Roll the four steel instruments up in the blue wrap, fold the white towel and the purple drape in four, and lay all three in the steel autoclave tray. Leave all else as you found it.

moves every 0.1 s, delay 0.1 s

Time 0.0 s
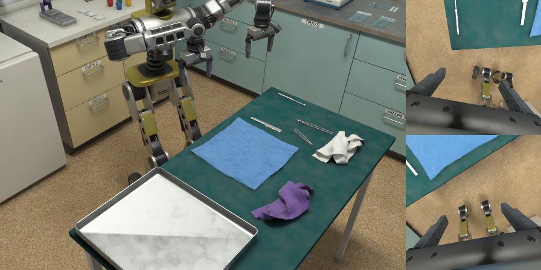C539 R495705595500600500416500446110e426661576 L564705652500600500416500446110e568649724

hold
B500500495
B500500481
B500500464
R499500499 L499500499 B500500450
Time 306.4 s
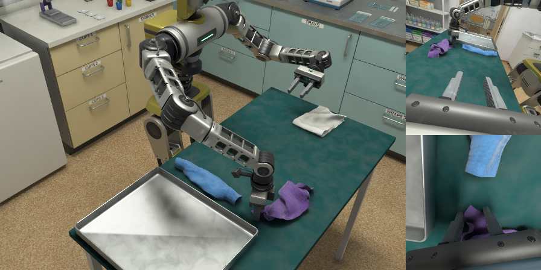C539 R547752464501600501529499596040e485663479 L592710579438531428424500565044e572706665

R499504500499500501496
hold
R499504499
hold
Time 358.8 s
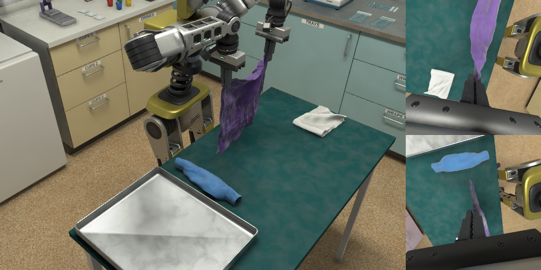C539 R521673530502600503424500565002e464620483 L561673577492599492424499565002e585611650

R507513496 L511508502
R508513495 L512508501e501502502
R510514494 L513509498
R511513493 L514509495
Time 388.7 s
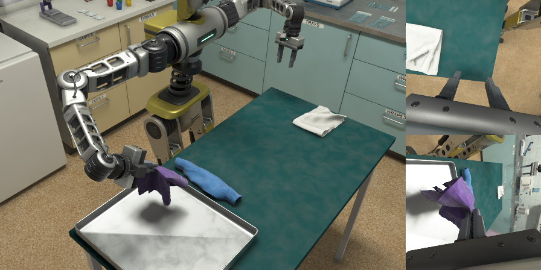C539 R466707468553557563530418549003e408655496 L589705629493599492431501573051e567658701

R498515498
R497514497502501501500
R496513496
R495511495501501501500
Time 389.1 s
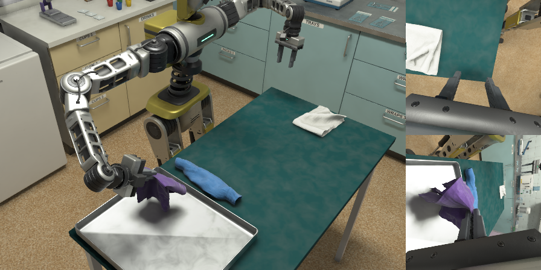C539 R465713467553556564532417546003e410655494 L589705629493599492431501573051e567658701

R493509493500501502500
R492507491
R492506491500501501500
R492506490500501502500
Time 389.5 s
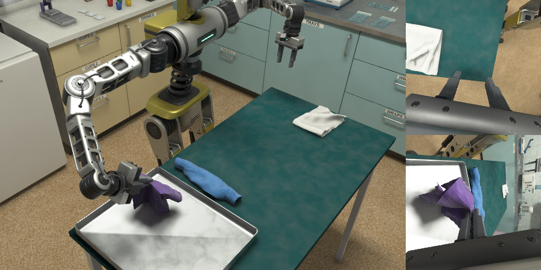C539 R461717463553557563534418545003e414656491 L589705629493599492431501573051e567658701

R491506490
R491506491499500501500
R491507491499501502500
R491507490498501503500
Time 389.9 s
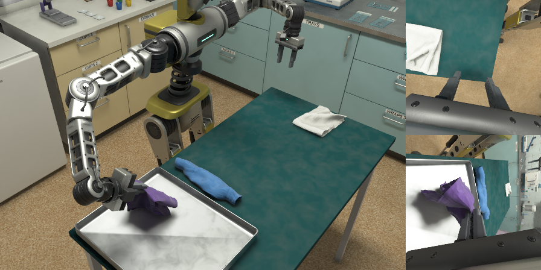C539 R457720458552559562537419546003e417657488 L589705629493599492431501573051e567658701

R492508490497501504500
R492508490497500504500
R491508490496500504500
R491508490496501504500
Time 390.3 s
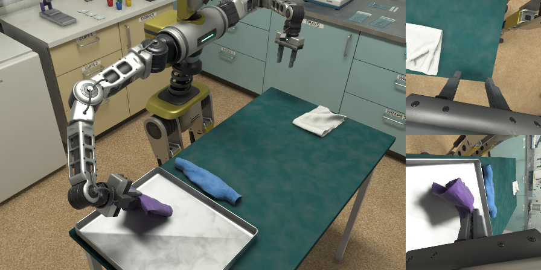C539 R453723454549565559542424550003e419657487 L589705629493599492431501573051e567658701

R492508490496501504500
R492509490496501505500
R491510490496501505500
R492510490496501504500
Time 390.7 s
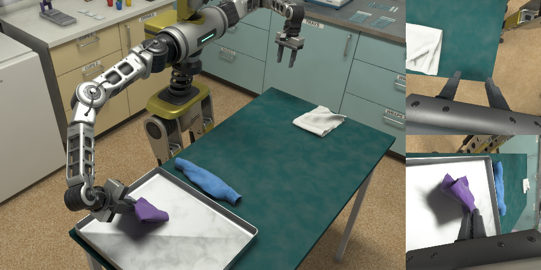C539 R450727450545571554547429553003e421658486 L589705629493599492431501573051e567658701

R493511491495500504500
R493512491495500505500
R492512491496501505500
R493512491495501504500
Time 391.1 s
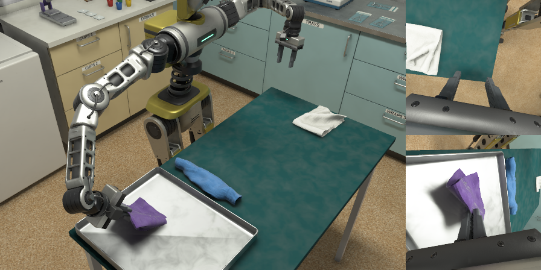C539 R446732446540578549552437557003e424659484 L589705629493599492431501573051e567658701

R493511492495500504500
R493511492495500504500
R493512492495501504500
R494511492496500504500
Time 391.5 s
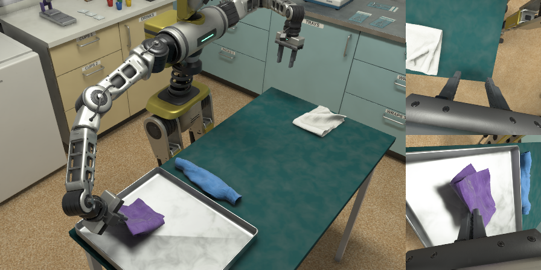C539 R443738442536583542556445561003e425660484 L589705629493599492431501573051e567658701

R495511493496500504500
R495511494496500503500
R495511494497500503500
R495511494497500503500
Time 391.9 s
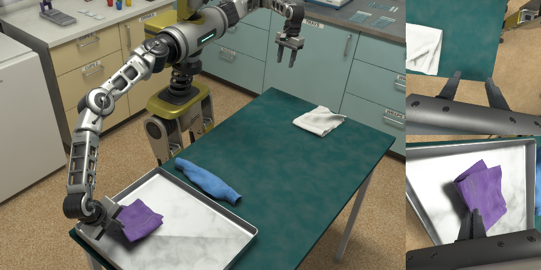C539 R441742439531587538559451564003e427662482 L589705629493599492431501573051e567658701

R495511494496500503500
R495511494496500503500
R496510495497500502500
R497506497498500502500
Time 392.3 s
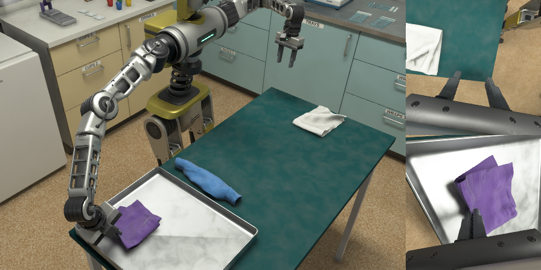C539 R439747437528590533561457567003e429664482 L589705629493599492431501573051e567658701

R499502499499500501500
hold
hold
R499500499500500500510
R499499499500500500517
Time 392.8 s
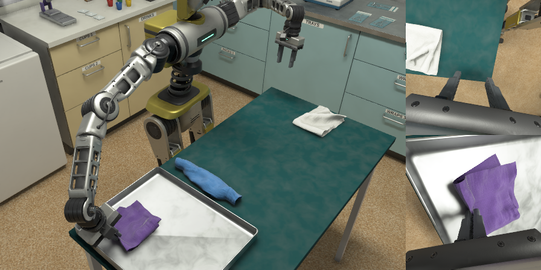C539 R439747437527591533561458567003e429664482 L589705629493599492431501573051e567658701

hold
R500498500500500500510
R500496499
R500493499
